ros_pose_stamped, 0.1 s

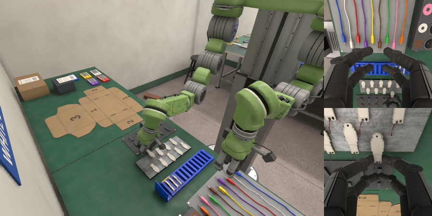R 594 -156 38, 0 -28 -96, 100 4 -1, 10, tips 19 -13 146, 18 13 146, -18 6 143, -18 -6 143. L 506 173 164, 1 0 -100, 100 0 1, 18, tips 18 17 146, 18 -17 147, -18 -16 146, -18 17 146. Base. Camera 897 277 636, -55 -60 -59, -75 66 2
right_pose: {position: {x: 0.5942, y: -0.1561, z: 0.0380}, orientation: {x: 0.685, y: 0.714, z: -0.100, w: 0.098}}
right_gripper: {position: 0.0096}
right_thumb: {thumb_x: 0.0185, thumb_y: -0.0128, thumb_z: 0.1461}
right_index: {index_x: 0.0184, index_y: 0.0128, index_z: 0.1462}
right_middle: {middle_x: -0.0184, middle_y: 0.0062, middle_z: 0.1430}
right_ring: {ring_x: -0.0184, ring_y: -0.0057, ring_z: 0.1433}
left_pose: {position: {x: 0.5058, y: 0.1734, z: 0.1635}, orientation: {x: 0.706, y: 0.708, z: 0.002, w: 0.001}}
left_gripper: {position: 0.0179}
left_thumb: {thumb_x: 0.0182, thumb_y: 0.0170, thumb_z: 0.1463}
left_index: {index_x: 0.0184, index_y: -0.0169, index_z: 0.1466}
left_middle: {middle_x: -0.0184, middle_y: -0.0165, middle_z: 0.1463}
left_ring: {ring_x: -0.0184, ring_y: 0.0165, ring_z: 0.1463}
base: {forward: 0.0000, left: 0.0000, turn_left: 0.000}

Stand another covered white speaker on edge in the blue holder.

right_pose: {position: {x: 0.5889, y: -0.1391, z: 0.0580}, orientation: {x: 0.570, y: 0.810, z: -0.101, w: 0.093}}
right_gripper: {position: 0.0000}
right_thumb: {thumb_x: 0.0185, thumb_y: -0.0015, thumb_z: 0.1414}
right_index: {index_x: 0.0184, index_y: -0.0037, index_z: 0.1391}
right_middle: {middle_x: -0.0184, middle_y: -0.0013, middle_z: 0.1392}
right_ring: {ring_x: -0.0184, ring_y: 0.0021, ring_z: 0.1393}
left_pose: {position: {x: 0.5056, y: 0.1735, z: 0.1637}, orientation: {x: 0.706, y: 0.708, z: 0.002, w: 0.002}}
left_gripper: {position: 0.0184}
left_thumb: {thumb_x: 0.0182, thumb_y: 0.0175, thumb_z: 0.1469}
left_index: {index_x: 0.0184, index_y: -0.0170, index_z: 0.1466}
left_middle: {middle_x: -0.0184, middle_y: -0.0160, middle_z: 0.1460}
left_ring: {ring_x: -0.0184, ring_y: 0.0160, ring_z: 0.1460}
base: {forward: 0.0001, left: 0.0000, turn_left: 0.000}
